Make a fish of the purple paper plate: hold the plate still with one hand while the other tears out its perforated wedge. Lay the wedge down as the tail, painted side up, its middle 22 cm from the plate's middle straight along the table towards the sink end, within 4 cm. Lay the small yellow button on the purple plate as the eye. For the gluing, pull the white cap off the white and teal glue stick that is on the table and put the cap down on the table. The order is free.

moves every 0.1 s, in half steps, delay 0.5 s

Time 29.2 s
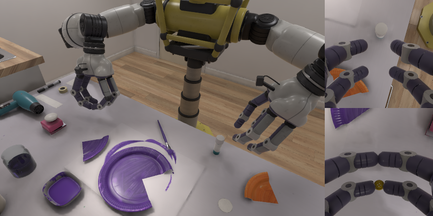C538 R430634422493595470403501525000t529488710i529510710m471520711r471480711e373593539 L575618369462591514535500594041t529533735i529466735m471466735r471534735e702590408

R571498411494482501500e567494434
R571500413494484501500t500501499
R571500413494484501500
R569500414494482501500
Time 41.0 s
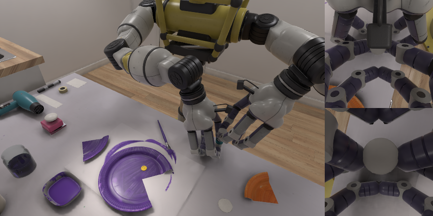C538 R552649379538591486465500406017t530479710i529522709m471510709r471490709e450596483 L564625374462591514535500594023t529522734i529474734m471490733r471508733e696594405

R500502500t500484501i500517505m500522500r500479500 L522502486t500494498i500508498m500507497r500492497
R498498500t500479509i500522516m500526505r500475505 L521502484t500495498i500507498m500506497r500493497
R493480503t500488505i500514510r500478506 L523502483t500495498i500506498m500505498r500494497
R485462505t500498502i500501499 L527506483500500498500t500496499i500506498r500495498
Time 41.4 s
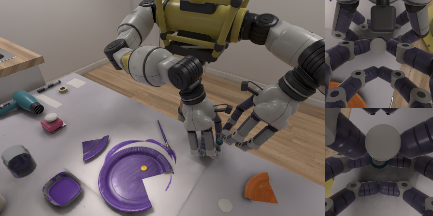C538 R552649379538591485465500406021t530477711i529524710m471511710r471489709e450597483 L567625372462591514535500594025t529524734i529473734m471489734r471509734e698594406

R475442509i500495492 L523514483497500496500i500505498m500505498e514492508
R466432513502500500500r500498500 L516526489497500494500t500497499r500496498
R446428518e459474508 L505538495497500493500m500504499
R430434526e446484514 L500542500495500487500i500505499
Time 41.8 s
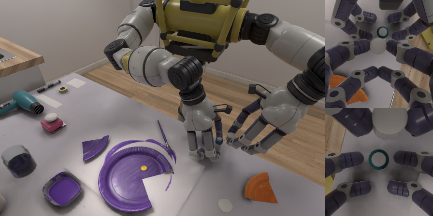C538 R552649379538591486465500406057t530459716i529542720m471532712r471469712e450597483 L572626369461591514535500594026t529524735i529472734m471488734r471509734e701593408

R422452527 L494532501492500481500
R418464528 L494522503491500475500
R426476526 L494514503490500471500
R433482525 L493514503490500471500r500496499
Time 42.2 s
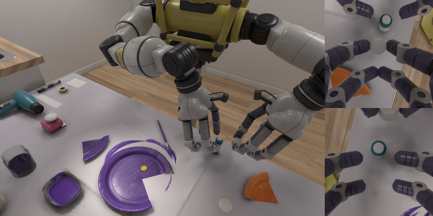C538 R546637381538591485465499406052t530461715i529539715m471538714r471462715e445592483 L576630366464592514535500594027t529524735i529472734m471488734r471510734e703592409

R445488519 L494512501491500473500
R456488516 L496514501491500473500e452482472
R473492509 L494512501492500477500e459474475
R491498504 L494514501492500481500e466476480
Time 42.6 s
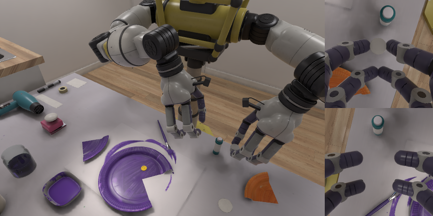C538 R530627387538591484465499406052t530461715i529539714m471538714r471461714e432590488 L576636366476597509535500594027t529524735i529472735m471488734r471510734e699594406

L498522502495500487500e479478488
L500528500496500491500e493474493
L500524500
L500520500
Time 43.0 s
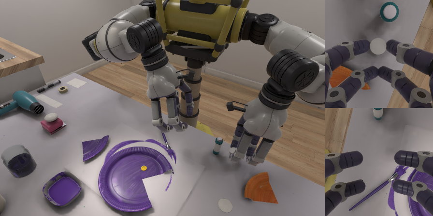C538 R520624391539591485465500406052t530461715i529539714m471538714r471461714e422589492 L576639366494600502535500594027t529524735i529472735m471488734r471510735e688592401

L500514500
L500510500
hold
hold
